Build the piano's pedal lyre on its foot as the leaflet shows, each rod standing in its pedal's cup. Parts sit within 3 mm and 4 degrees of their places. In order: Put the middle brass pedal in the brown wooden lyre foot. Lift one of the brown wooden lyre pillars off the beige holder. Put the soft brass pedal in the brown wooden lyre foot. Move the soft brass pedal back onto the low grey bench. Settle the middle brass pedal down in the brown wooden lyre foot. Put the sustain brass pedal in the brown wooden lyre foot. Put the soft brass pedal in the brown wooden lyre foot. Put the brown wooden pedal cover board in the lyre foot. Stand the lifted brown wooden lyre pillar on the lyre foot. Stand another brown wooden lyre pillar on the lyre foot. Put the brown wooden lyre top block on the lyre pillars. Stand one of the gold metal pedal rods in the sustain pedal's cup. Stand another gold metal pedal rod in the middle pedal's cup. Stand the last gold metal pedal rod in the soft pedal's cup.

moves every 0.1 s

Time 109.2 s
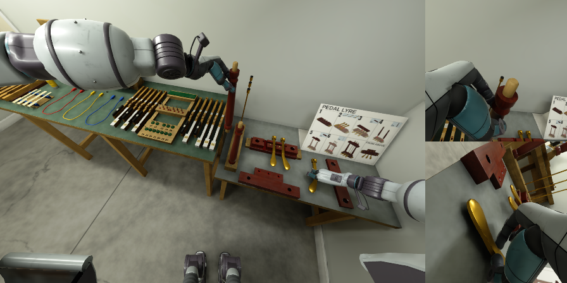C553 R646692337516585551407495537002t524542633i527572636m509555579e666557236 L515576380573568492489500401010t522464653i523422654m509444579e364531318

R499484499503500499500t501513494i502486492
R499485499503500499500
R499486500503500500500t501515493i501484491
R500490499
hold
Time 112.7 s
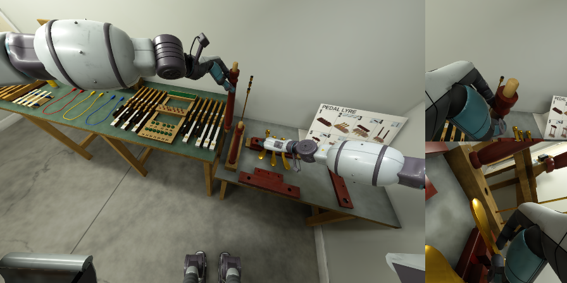C553 R580676381509578563406487530002t524541633i527572636m509556579e656569267 L515577380573568492489500401010t522464653i523422654m509444579e364531319

R500502500495500500500
R501504499495500500500
R501503500494500501500
R501503500494500501500
R500504500495500500500
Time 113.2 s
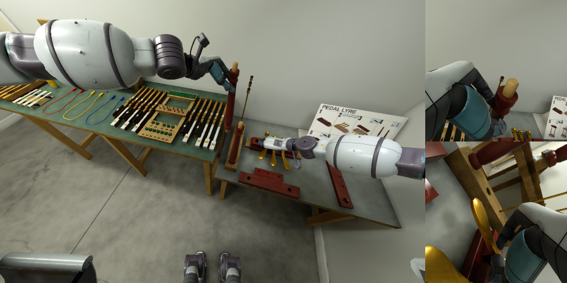C553 R580678380508583555406489531002t524541633i527572636m509556579e655564274 L515577380573568492489500401010t522464653i523422654m509444579e364531319

R500506500496500500500
R500506500
R501508499
R500509499
R500508500
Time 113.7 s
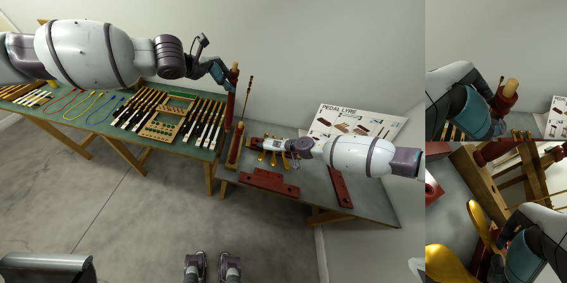C553 R580683381508585553406489531002t524541633i527572636m509556579e653566276 L515577380573568492489500401010t522464653i523422654m509444579e364531319

R500507499499500500500
R499507499
R499506499498500500500
R500505499
R500502499499500501500
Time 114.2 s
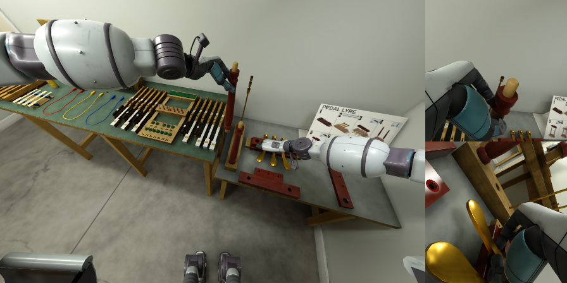C553 R580687381508586551406490532002t524541633i527572636m509556579e652568277 L515577380573568492489500401010t522464653i523422654m509444579e364531318

hold
hold
R500498499
R500499499t501511496i502487493 Lt504474491i504522492
Rt501504499i501495498
R500498499t500499500i500501500
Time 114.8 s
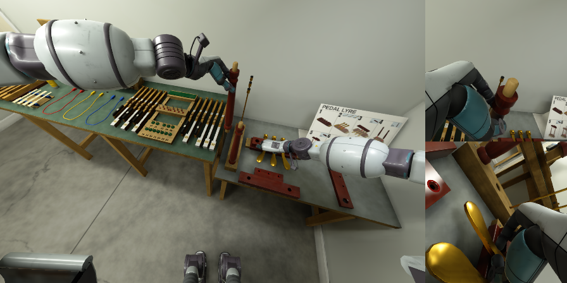C553 R580687381508586550406490532002t523542634i527572636m509556579e652569277 L515577380573568492489500401010t522463653i524421654m509444579e364531319

R500497500
R501497500500500500500t500499499
R500498500t500498500i500502500
R500498499t500496500i499506500m500499506
R500497499t501493500i499508499m500498509
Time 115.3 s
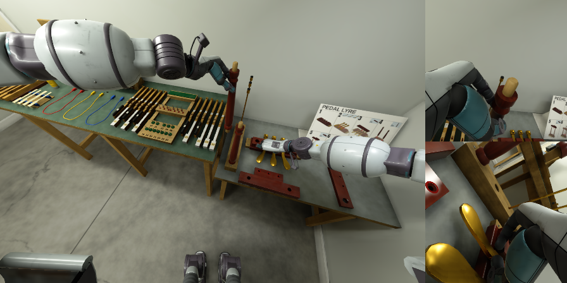C553 R580686381507586550406490532005t524540633i527574636m509556579e652568277 L515577381573568492489500401010t522463653i524421654m509444579e364531319

R500495500t501492500i499509499m500498509
R500492501t500495500m500500507
R500488500t500498500m500501505
R500483499m500501504
R500477500
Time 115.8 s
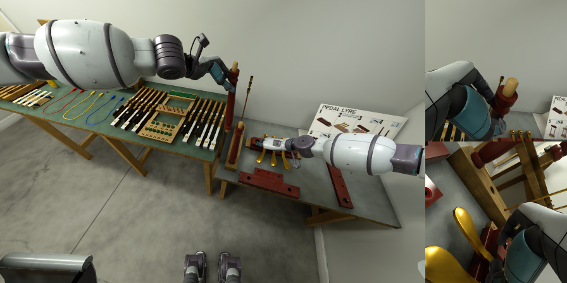C553 R580681380507586550406489532016t524532633i526584635m509554592e653563277 L515577380573568492489500401010t522463653i524421654m509444579e364531319

R500476501
R500479501
R500487500
hold
hold
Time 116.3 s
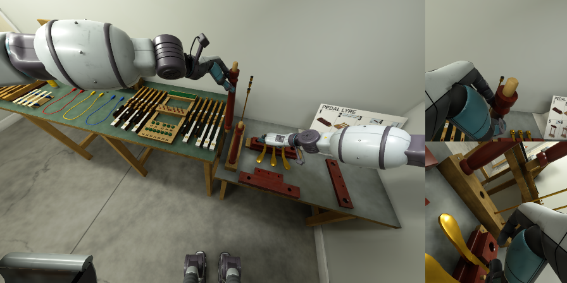C553 R580672381507586550406489532016t524532633i526584635m509554593e655554279 L515577381573568492489500401010t522463653i524421654m509444579e365531319

hold
hold
Rt500497505i498505507
Rt500485516i496519517
Rt502468520i496535518
Rt500461513i498534510
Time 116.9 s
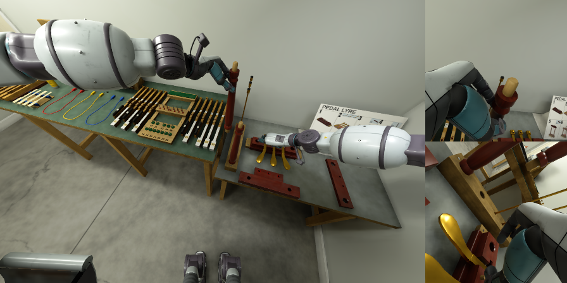C553 R580672381507586550406489532032t524524644i522597648m509554593e654554279 L515577380573568492489500401010t522463653i524421654m509444579e364531319

Rt498472504i500525500
Rt497485499
Rt497494499i500505499
Rt498496499
hold
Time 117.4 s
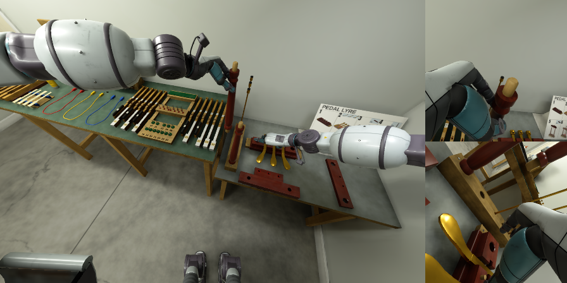C553 R580672381507586550406489532084t521487652i521630653m509554593e654554279 L515577381573568492489500401010t522463653i524421654m509444579e364531319

R502500499500499500500t500505501i500491502
R509499494500496499500t500509501i500489502
R517498489500493498500t500511501i500490501
R524495483501489497500t500510500i500492500
R528493479501485497500t500510500i500492500
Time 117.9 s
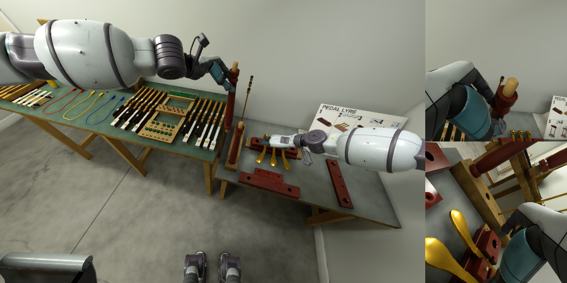C553 R585672377506586551404491525069t521497653i521618655m509554593e658555271 L515577380573568492489500401010t522463653i524421654m509444579e365531318

R530492476501482497500t500510500i500490500
R529490476501481497500t500510500i500495500
R528490477501481496500t500505500i500495500
R526490479501481496500t500504500i500496500
R525491480500481496500t500501500
